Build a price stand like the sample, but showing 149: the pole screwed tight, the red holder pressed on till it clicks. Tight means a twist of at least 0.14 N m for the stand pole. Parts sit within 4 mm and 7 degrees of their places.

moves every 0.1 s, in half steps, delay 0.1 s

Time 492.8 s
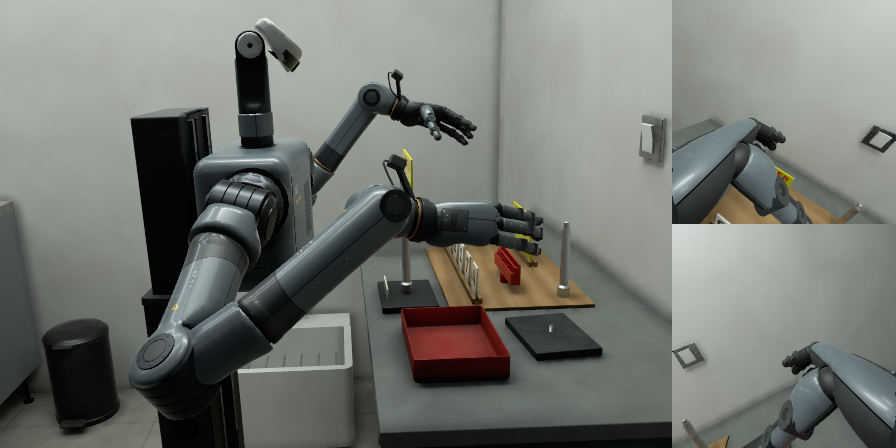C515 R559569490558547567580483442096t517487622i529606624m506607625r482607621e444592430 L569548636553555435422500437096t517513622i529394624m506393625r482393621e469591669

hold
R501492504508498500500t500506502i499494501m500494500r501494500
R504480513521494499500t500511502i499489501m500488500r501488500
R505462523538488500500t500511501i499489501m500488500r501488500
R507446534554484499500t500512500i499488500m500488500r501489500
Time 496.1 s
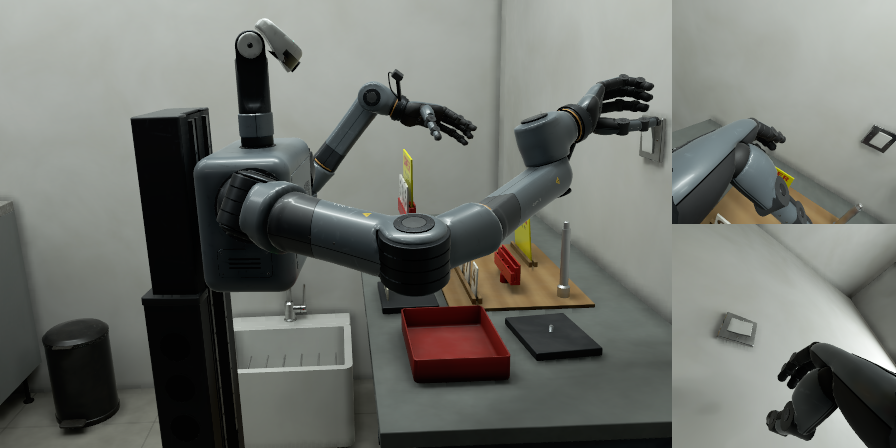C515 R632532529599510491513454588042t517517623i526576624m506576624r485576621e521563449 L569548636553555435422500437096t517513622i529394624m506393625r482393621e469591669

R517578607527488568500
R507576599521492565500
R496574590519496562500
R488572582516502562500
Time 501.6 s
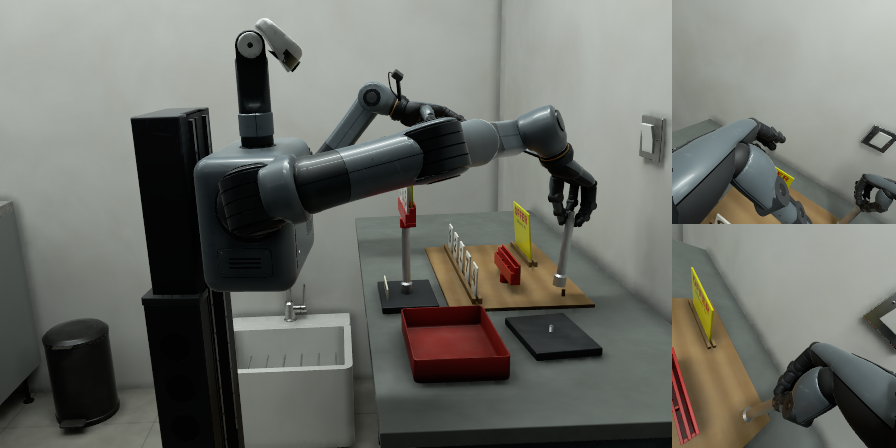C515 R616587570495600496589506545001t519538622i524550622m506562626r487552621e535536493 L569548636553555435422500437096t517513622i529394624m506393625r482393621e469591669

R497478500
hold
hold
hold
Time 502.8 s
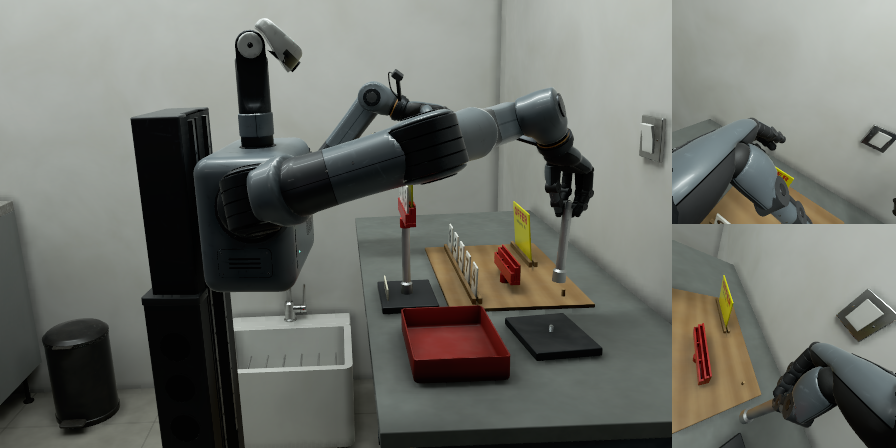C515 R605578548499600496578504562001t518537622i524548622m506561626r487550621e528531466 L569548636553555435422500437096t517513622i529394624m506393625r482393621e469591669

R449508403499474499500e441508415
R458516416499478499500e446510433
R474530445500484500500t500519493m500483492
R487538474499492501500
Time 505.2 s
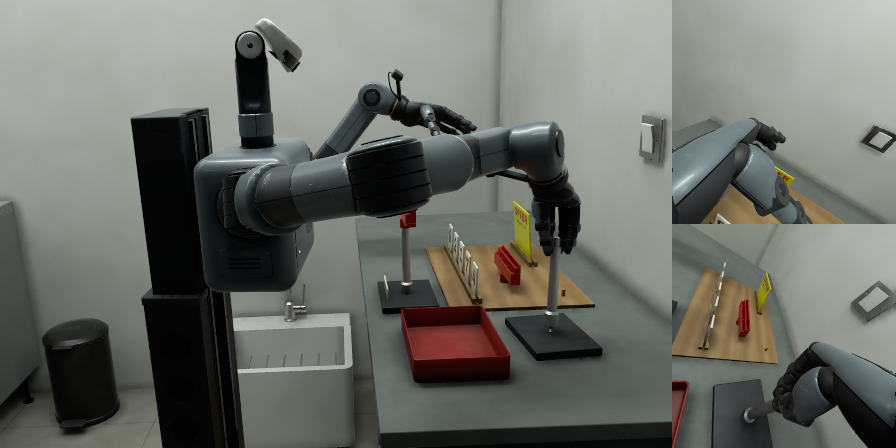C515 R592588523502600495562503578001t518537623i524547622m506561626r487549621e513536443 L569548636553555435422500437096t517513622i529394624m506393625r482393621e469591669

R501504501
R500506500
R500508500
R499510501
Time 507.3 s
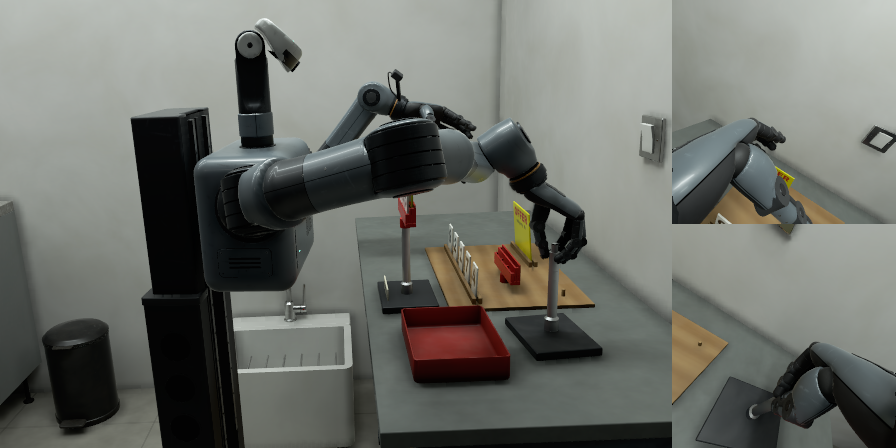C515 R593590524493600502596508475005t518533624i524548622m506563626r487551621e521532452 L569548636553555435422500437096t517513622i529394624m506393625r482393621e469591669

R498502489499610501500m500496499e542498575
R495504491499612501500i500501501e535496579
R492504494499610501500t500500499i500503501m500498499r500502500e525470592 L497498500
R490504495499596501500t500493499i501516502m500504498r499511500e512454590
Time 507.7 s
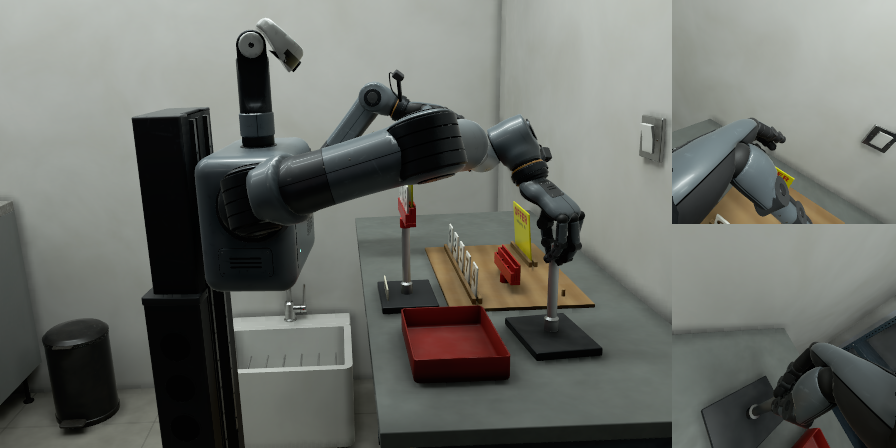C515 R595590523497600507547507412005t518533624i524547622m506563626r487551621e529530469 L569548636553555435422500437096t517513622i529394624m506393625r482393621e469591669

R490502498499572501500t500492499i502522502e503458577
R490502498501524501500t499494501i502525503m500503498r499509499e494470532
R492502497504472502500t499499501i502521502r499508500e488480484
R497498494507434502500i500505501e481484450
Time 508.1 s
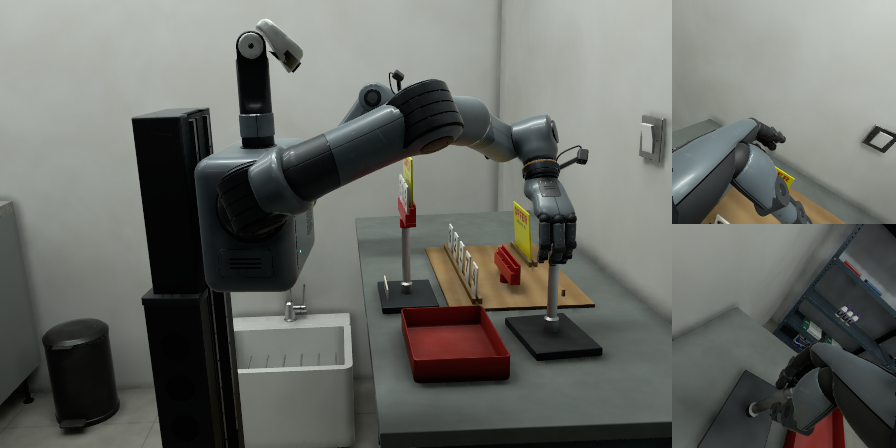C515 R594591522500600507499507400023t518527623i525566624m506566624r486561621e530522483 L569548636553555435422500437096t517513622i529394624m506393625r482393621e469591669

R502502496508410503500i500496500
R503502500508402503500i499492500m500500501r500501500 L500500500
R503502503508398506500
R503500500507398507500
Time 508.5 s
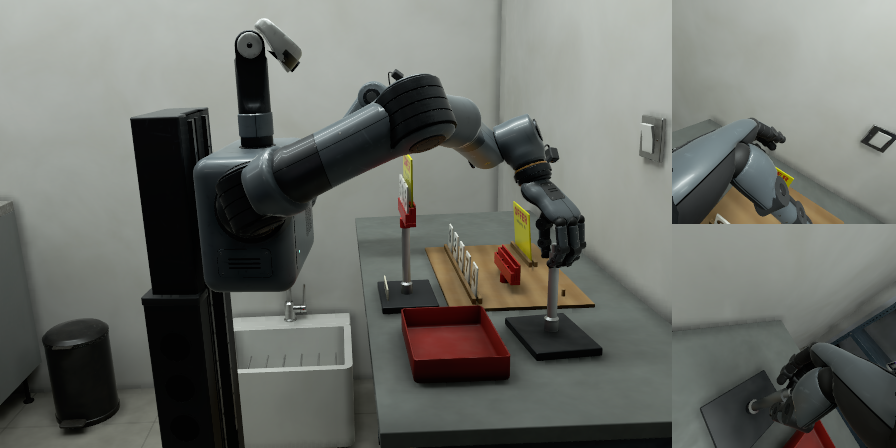C515 R593591522492599510557513419024t517528624i525569624m506567624r486566621e525520469 L569548636552555435422500437096t517513622i529394624m506393625r482393621e469591669

R504502499507400507500
R503502497505402509500 L500500497
R503502500502400511500e487518468
R503502503500400511500
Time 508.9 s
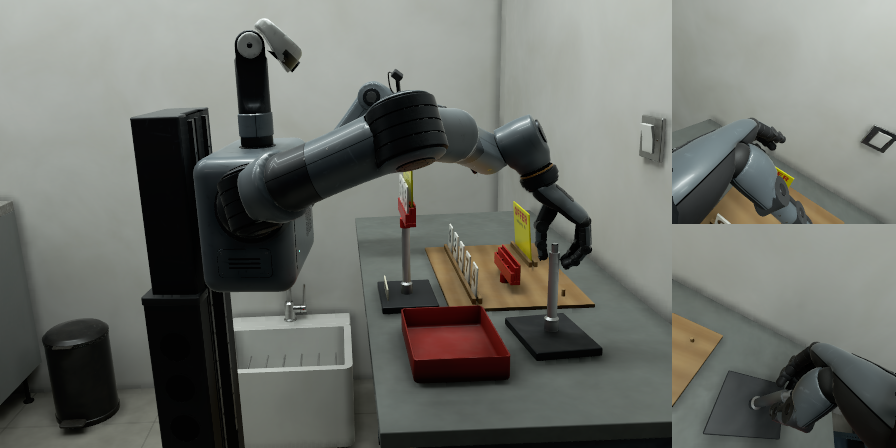C515 R593592522479598503596521482022t517528624i525566624m506567625r486566621e520525456 L569548636553555435422500437096t517513622i529394624m506393625r482393621e469591669

R501502504498398510500
R500502503497398508500
R500502503494398508500e521524516
R498504504493400507500
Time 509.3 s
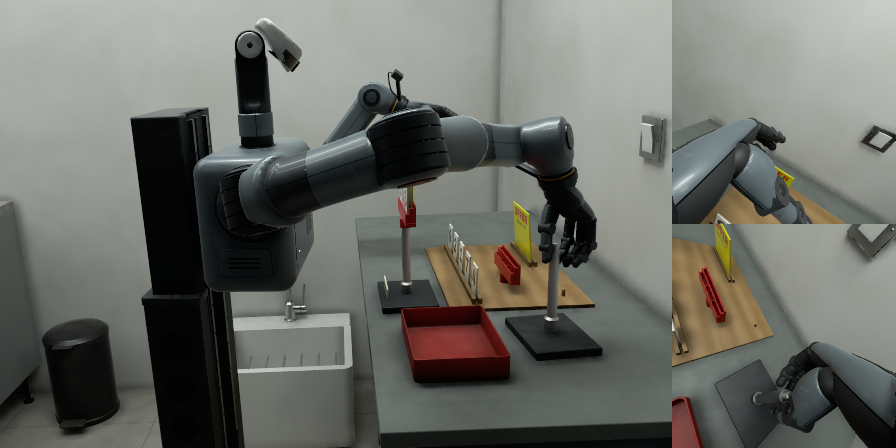C515 R594592522476596483580530553022t517528624i525566624m506567625r486566621e521530454 L569548636553555435422500437096t517513622i529394624m506393625r482393621e469591669

R497502506491400505500
R496502504493400504500e528522534
R494502503494400503500
R493502501494398500500
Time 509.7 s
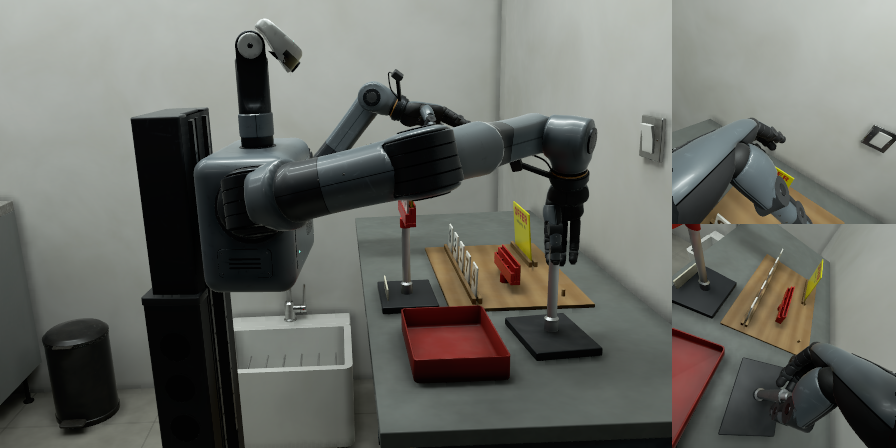C515 R594593522492593465521536591022t517528624i525566624m506567625r486566621e527535460 L569548636553555435422500437096t517513622i529394624m506393625r482393621e469591669

R493502498497398500500e516514526
R494502497500400500500
R496500498500400500500t500502500m500498500r500499500
R494500497499398499500t500505500i500496500m500495500r500495500e510506520
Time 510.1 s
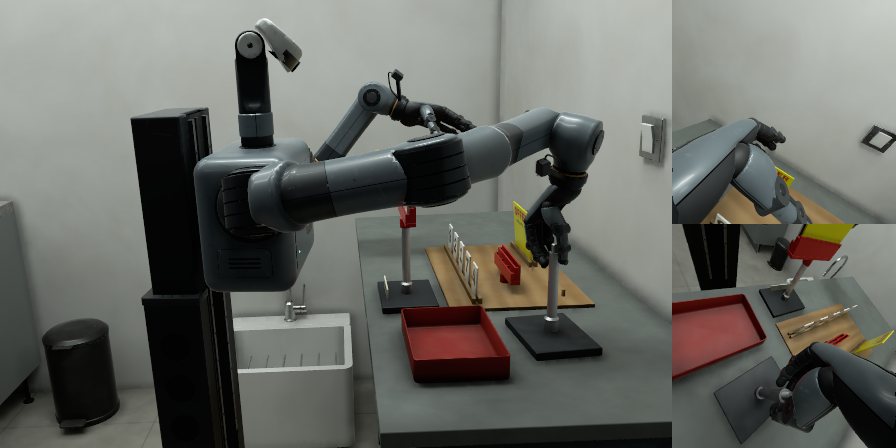C515 R593593522519593468451538579022t517528624i525566624m506567625r486566621e530539466 L569548636553555435422500437096t517513622i529394624m506393625r482393621e469591669

R496502496499400499500m500495500
R496500496500414500500m500496500
R499500496500432500500t500503499i500499500m500499499r500496500e504502507
R499500499500458500500t501510497i500496499m500498499
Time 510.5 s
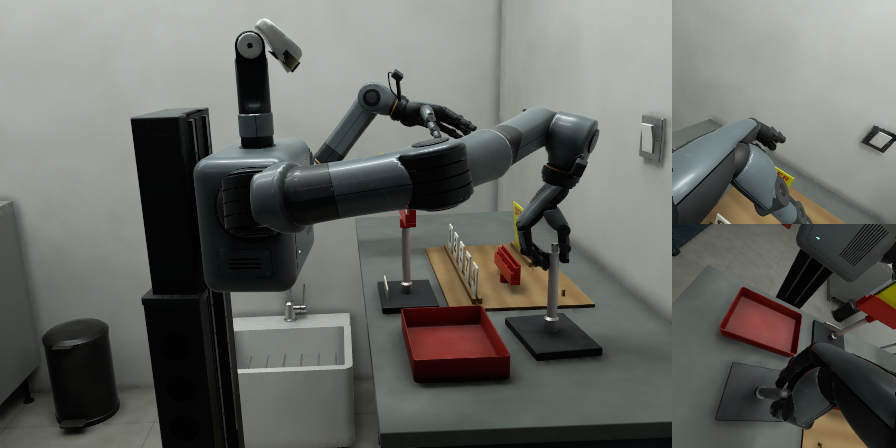C515 R593593522536593489411538526016t517530624i525564625m506562625r486562621e532541469 L569548636553555435422500437096t517513622i529394624m506393625r482393621e469591669

R500500500500484500500t501517494i499492497m500497498
Rt501519493i499490496m500496498
Ri499489497m500496499r500498500
R499500501499502499500i499489497
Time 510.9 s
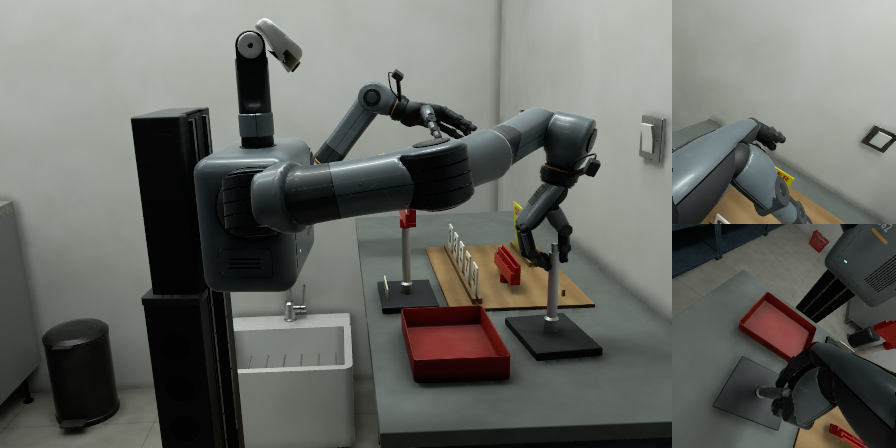C515 R593593522537593496408537509012t517533623i525563624m506560623r486559621e532541469 L569548636553555435422500437096t517513622i529394624m506393625r482393621e469591669

R497500503499522499500r500499500
R497500503500550500500
R498500504500576500500e495492491
R501500504500596500500
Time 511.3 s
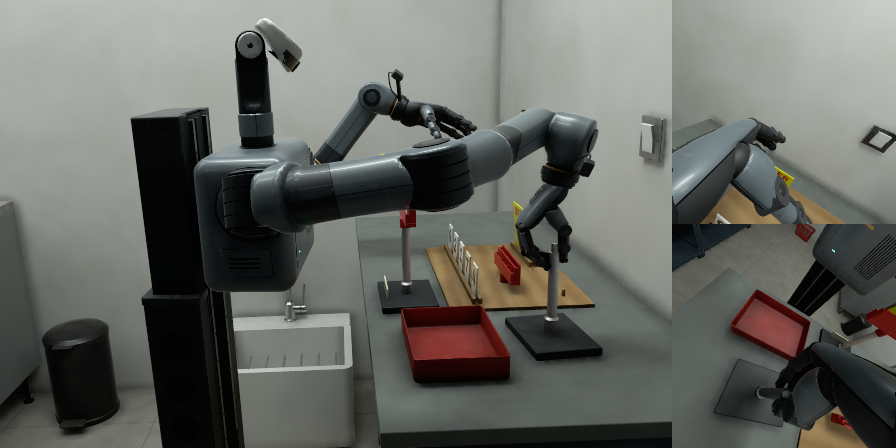C515 R593593522536593489411537525011t516533623i525563624m506559624r486557621e532541469 L569548636553555435422500437096t517513622i529394624m506393625r482393621e469591669

R504500504500608500500
R504500504499608499500t503517495i499491497e488490478
R506500503499608499500
R507500502501606499500e484476477
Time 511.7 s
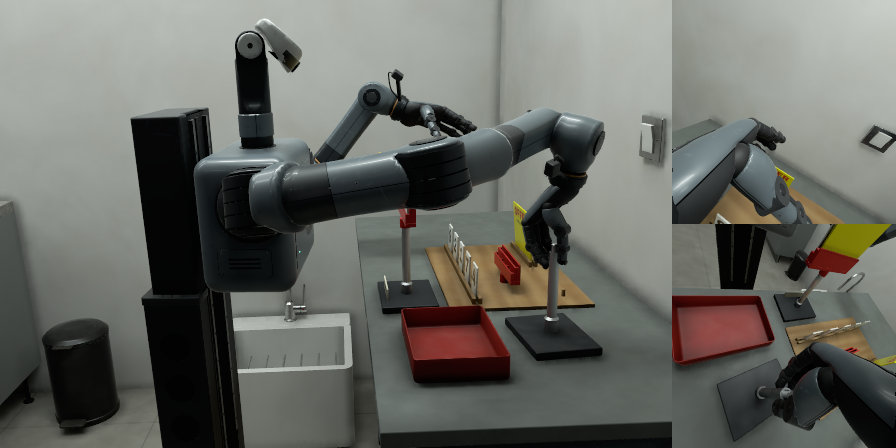C515 R593593522518592467453538580012t516533623i525562624m506559624r486557621e530539466 L569548636553555435422500437096t517513622i529394624m506393625r482393621e469591669

R508500500501608499500t503515495i499492497
R507500499499608499500t503513496i499493498m500498499
R509500498499606499500t503509497i500495498m500499499
R507500496500608500500e481470485
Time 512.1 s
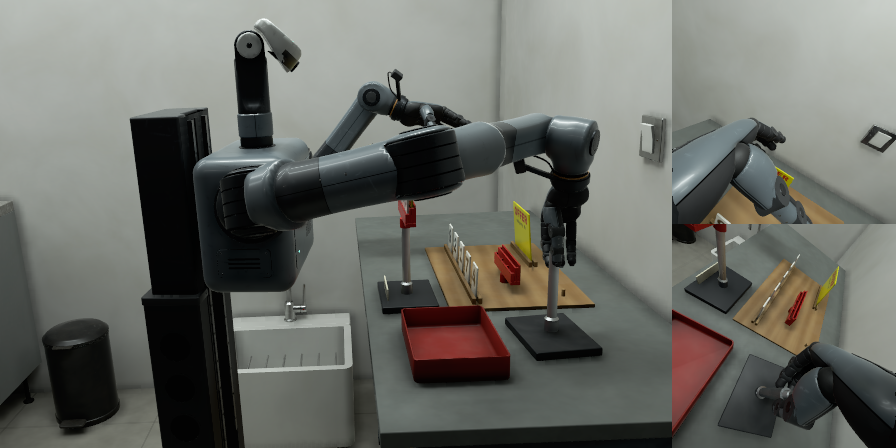C515 R593593522489592463526538589012t516533623i525563624m506559624r486557621e527535461 L569548636553555435422500437096t517513622i529394624m506393625r482393621e469591669

R507498496500606500500t502512497i499493498e485470492
R506498495500608500500t502516495i499491497m500498499e486470497
R505498493500606500500t503518494i499490497e489472500
R503498492500608500500e491474505
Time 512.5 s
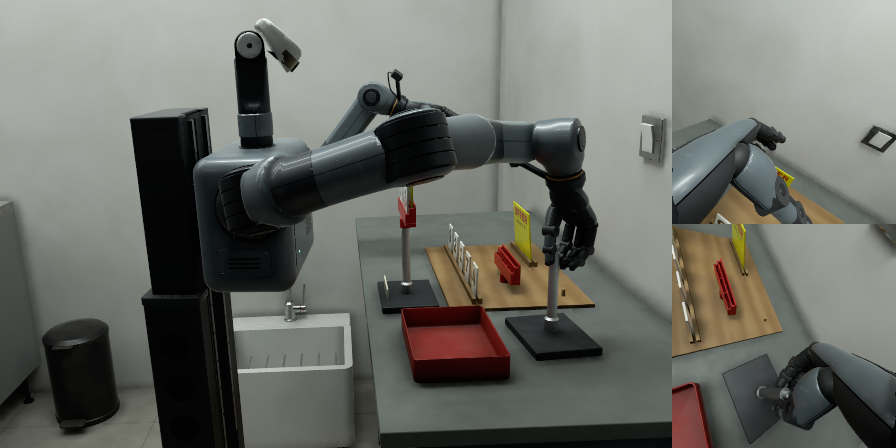C515 R593593521466592482582538542012t516533623i525563624m506559623r486557621e524529459 L569548636553555435422500437096t517513622i529394624m506393625r482393621e469591669

R503500492499608499500t503518494i499490497m500497499e497478511
R502500493499606499500e499478517
R500500492500608500500
R499500493500608503500
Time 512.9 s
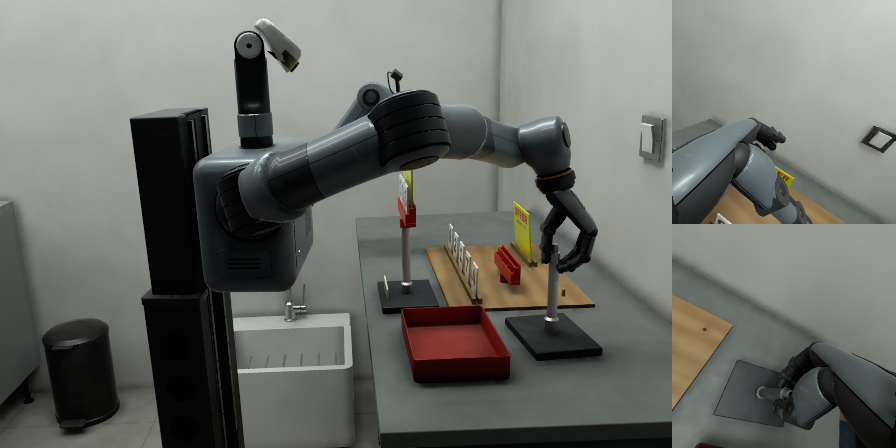C515 R593593521465593512588537469011t516533623i525562624m506559623r486557621e522524460 L568548636553555435422500437096t517513622i529394623m506393625r482393621e469591669

R497500494500608503500e509484530
R496500496499606501500t503515495i499492497m500498499
R496500496499592501500t501506498i500497499m500499500
R496500496501572501500t500499500i500501500m500501500e506492521
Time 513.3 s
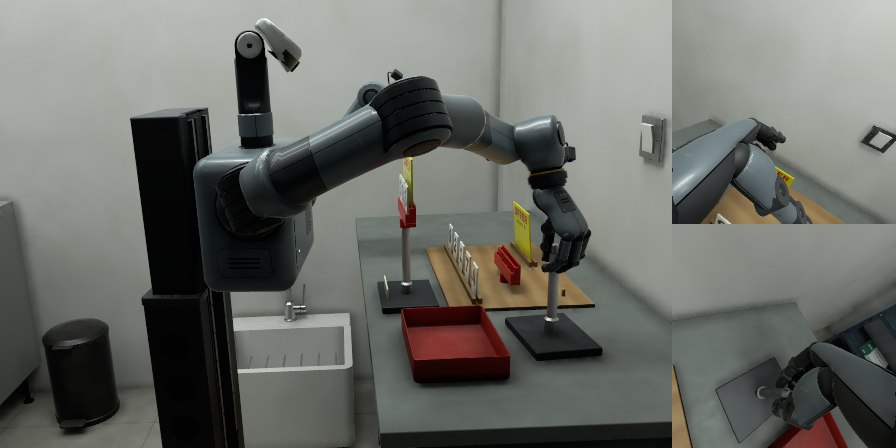C515 R593593521485593533538537415011t516533623i525563624m506559623r486557621e524520466 L568548636553555435422500437096t517513622i529394624m506393625r482393621e469591669

R500500497501524501500t500499500r500501500
R503498497499470501500t500499500i500502500m500503500r500503500
R506500497499428501500t501499500i500503500m500503500r500504500
R507500499501404501500i500502500e491510473
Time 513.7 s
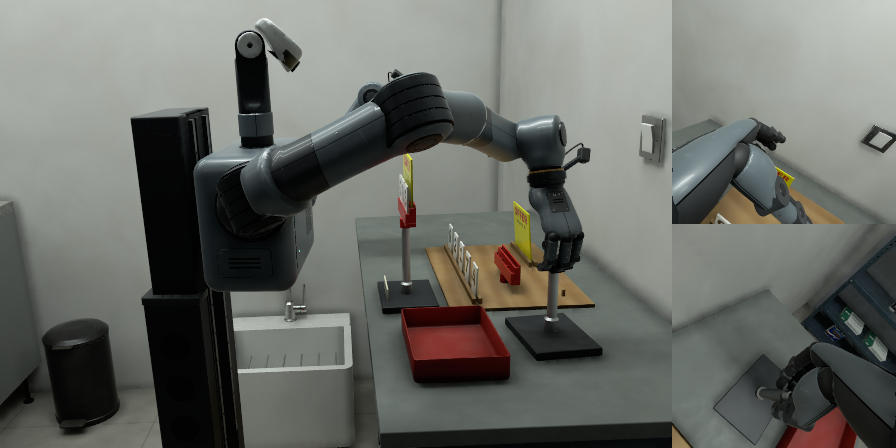C515 R593593521491593535522536409016t516530623i525564624m506560623r486558621e524520468 L569548636553555435422500437096t517513622i529394624m506393625r482393621e469591669

R507498502501394501500t500500499i500499500
R504498502500392500500
R504500504500392500500e494516476
R504500504500392500500
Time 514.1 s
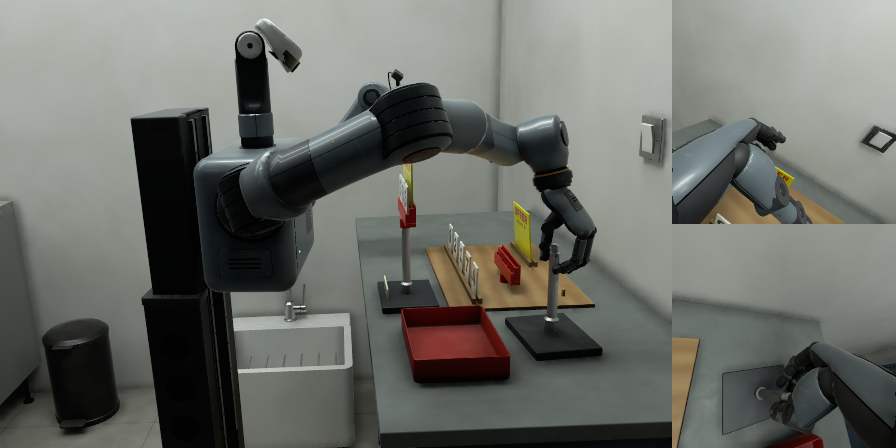C515 R593593521468593520578537449019t517528623i525564624m506562623r486561621e523523462 L569548636553555435422500437096t517513622i529394623m506393625r482393621e469591669

R504500507500394500500
R501500507500394500500t500501500e505522490
R498500507500394500500t500502500
R498500507500394500500
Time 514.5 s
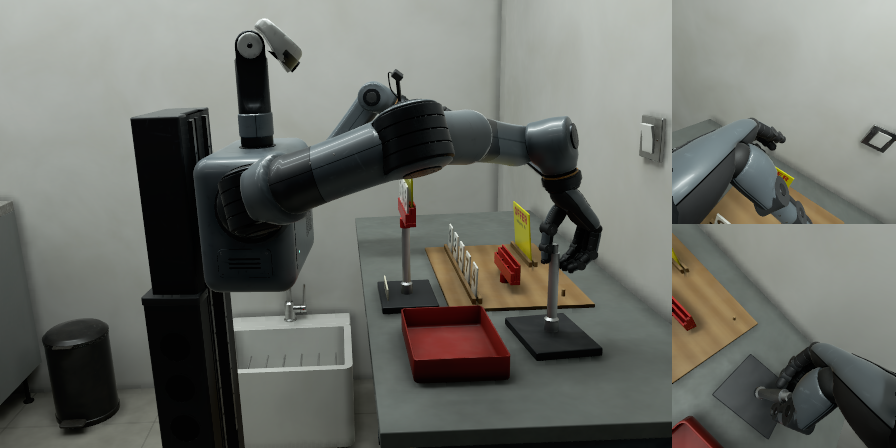C515 R594593521463592490590538522019t516528623i525564624m506562623r486562621e523527459 L569548636553555435422500437096t517513622i529394624m506393625r482393621e469591669

R497500506500392500500e513528505
R496500504501392501500
R494500505501394501500t499501500e518526516
R493500504500392500500e516518520
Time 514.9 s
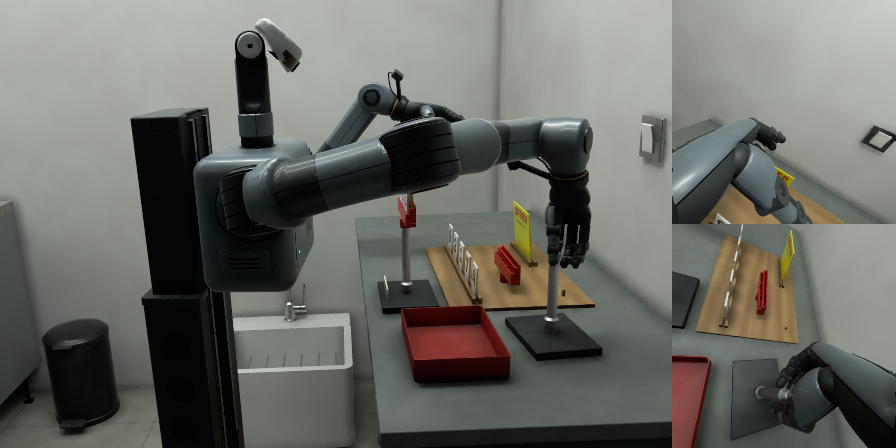C515 R594593522481592467546538580018t517529623i525564624m506562623r486562621e526534460 L569548636553555435422500437096t517513622i529394624m506393625r482393621e469591669

R491500502499394499500e516520520
R490500501500392500500e518522522
R492500497500392500500t501500500e516514523
R494502497500394500500t501499500m500501501r500499500e513512523
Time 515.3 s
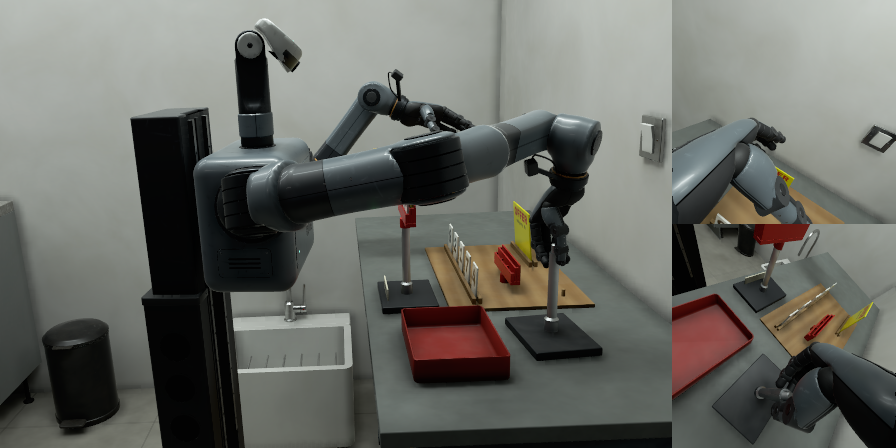C515 R593593522511593464472538588018t516529623i525564624m506562623r486562621e529538464 L569548636553555435422500437096t517513622i529394624m506393625r482393621e469591669

R494500497499394501500i500497500m500498501
R493500495499396499500e509506516
R495502494499410499500t500501500i500501500m500501500e502500509
R497500494500428500500t501509498i500498499m500500499r500498500
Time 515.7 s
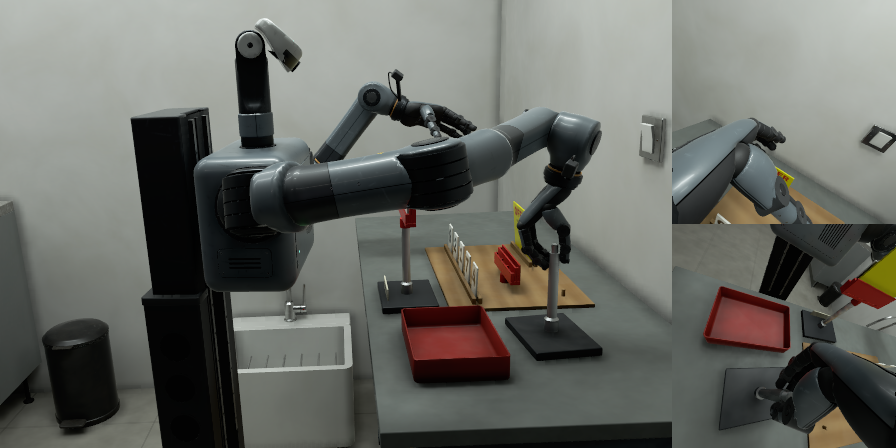C515 R593593522534593483417538541017t517528623i525562624m506561624r486561621e532540468 L569548636553555435422500437096t517513622i529394624m506393625r482393621e469591669

R500500497500456500500t502516496i500494498m500498499
R500500500500484500500t502519494i499492497m500496498
Ri499492498m500497499
Ri499492498m500496499
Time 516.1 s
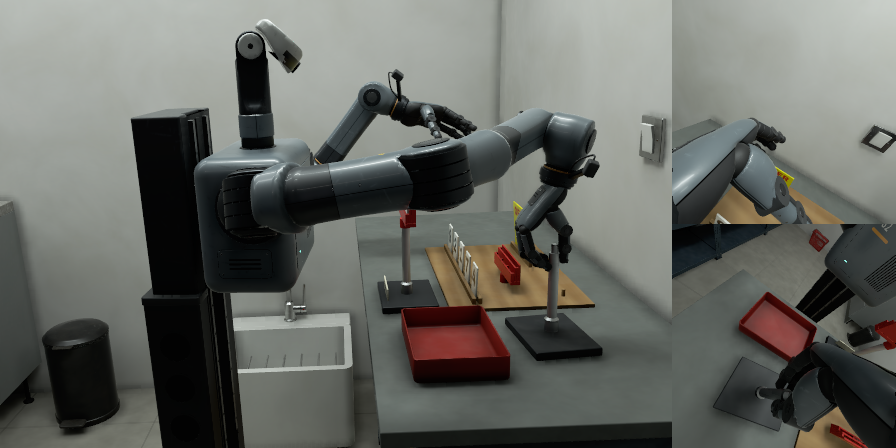C515 R593593522537593496408537509013t517532623i525562624m506561624r486559621e532541469 L569548636553555435422500437096t517513622i529394624m506393625r482393621e469591669

Rt501516495
R497500503500522500500
R498500504500550500500
R501500507499578499500e497494494
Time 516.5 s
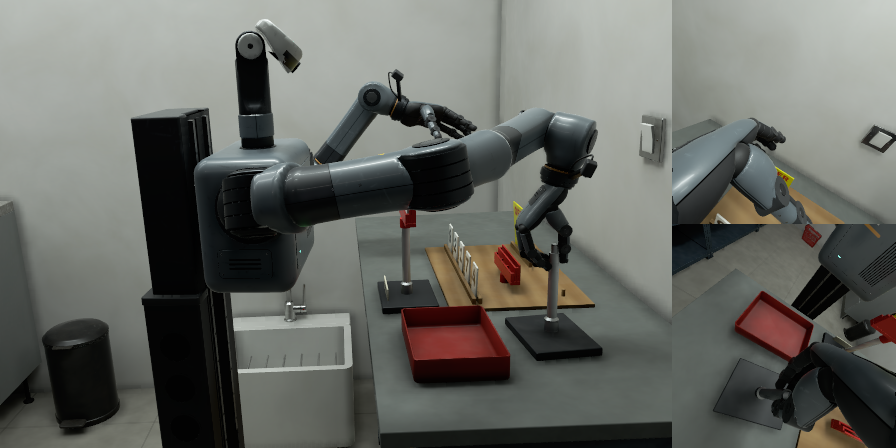C515 R593593522536593492409537519013t517532623i525561624m506561624r486559621e532541469 L569548636553555435422500437096t517513622i529394624m506393625r482393621e469591669

R502500509499598499500
R504500507500604500500t502515496e491490484
R507500505501606499500t502512497i500495499m500497499e490488480
R508500503501606499500t502511497e487484477
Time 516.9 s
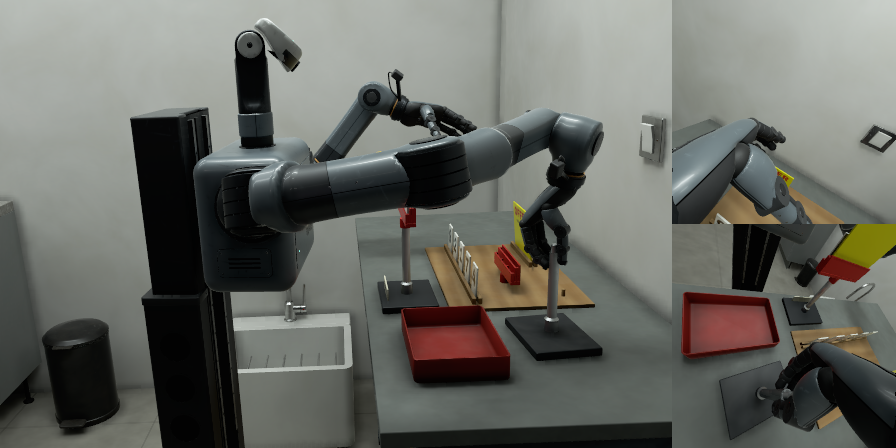C515 R593593522521593469445538575013t516532623i525561624m506561624r486559621e531540467 L569548636553555435422500437096t517513622i529394624m506393625r482393621e469591669

R508500503500608500500t502512496i500495498e485482478
R510500502499608499500t502513496i500494497e484480480
R510500499499606499500t502514495i499493497m500496498e481476479
R510500496501606499500t502516495i499492498e482474481
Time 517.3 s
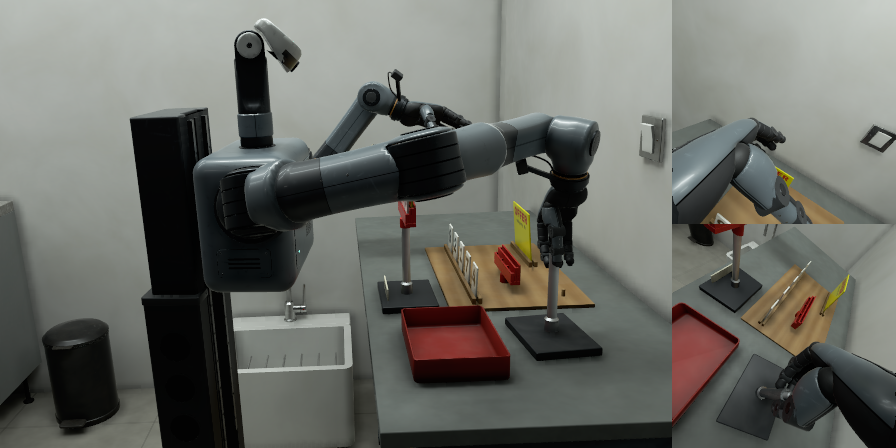C515 R593593522493592462517539591013t517532623i525562624m506561624r486559621e528536462 L569548636553555435422500437096t517513622i529394624m506393625r482393621e469591669

R510500496501606499500i499492498m500496498
R510498493500608500500t502517494i499491497m500495498r500499500
R509498492500606500500e486470497
R506500492499606499500
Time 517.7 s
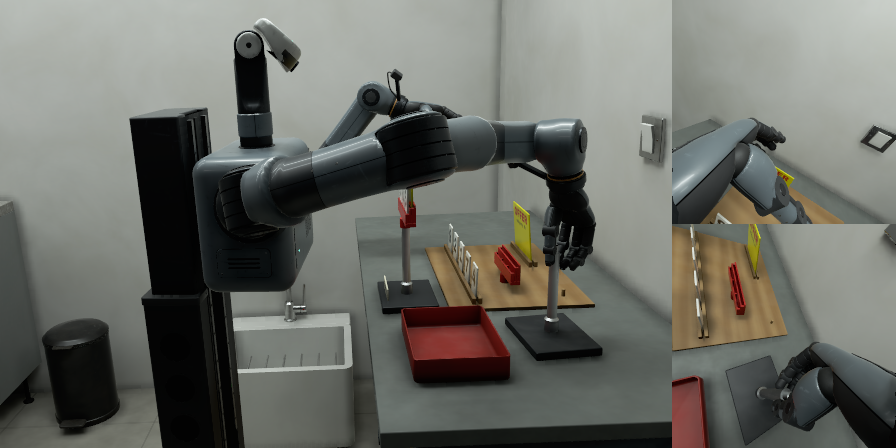C515 R593594522468593480577538551012t517532623i525561624m506561624r486558621e524531459 L568548636553555435422500437096t517513622i529394624m506393625r482393621e469591669

R505498490497608500500
R503498489499608501500
R500500489500608500500e499474517
R499500490500608500500e502474523
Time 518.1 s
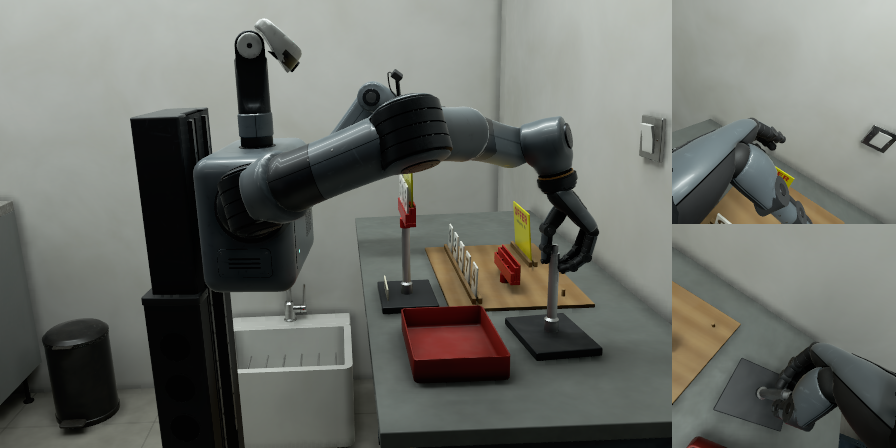C515 R593594521464593509590538478012t516532623i525561624m506561624r486558621e523525459 L569548636553555435422500437096t517513622i529394624m506393625r482393621e469591669

R496500490499608501500e506480527
R495500491499606501500e507486529
R493500493500606503500t503515496i499493498m500496499e509488530
R493500495500594503500t501506498i500497499m500498499e509492527
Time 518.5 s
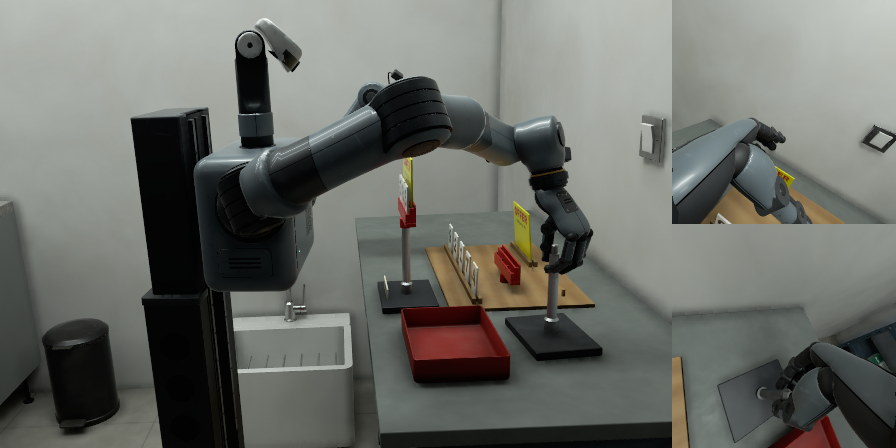C515 R593594521482593532547537420012t516532623i525561624m506561624r486558621e523521464 L569548636553555435422500437096t517513622i529394624m506393625r482393621e469591669

R493500495499572501500t500499500i500501500m500501500e508494523
R497500497500524500500i500501500r500501500
R500500497501468501500t500499500i500502500m500503500r500503500
R503498497501426501500t500499500
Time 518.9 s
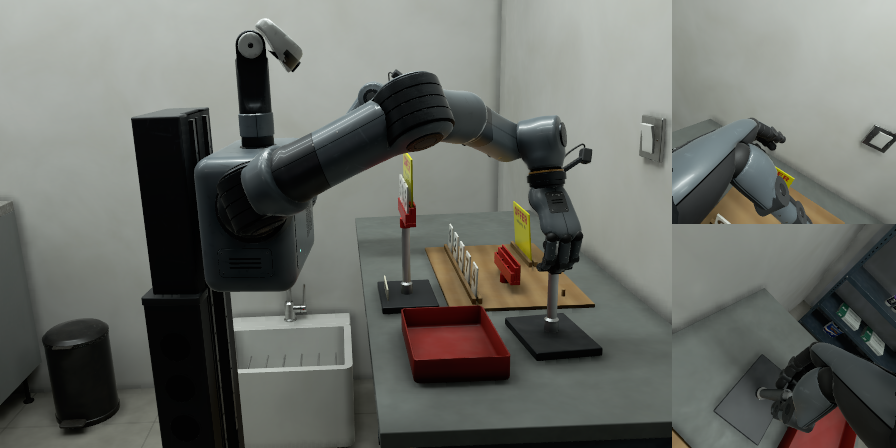C515 R593594521494593536517537409016t517530623i525562624m506561624r486558621e524519469 L569548636553555435422500437096t517513622i529394624m506393625r482393621e469591669

R507498499500404500500e493510474
R507500502499394499500
R506500503499392499500t500501499i500499500
R507498505500392500500t500502499e495516477
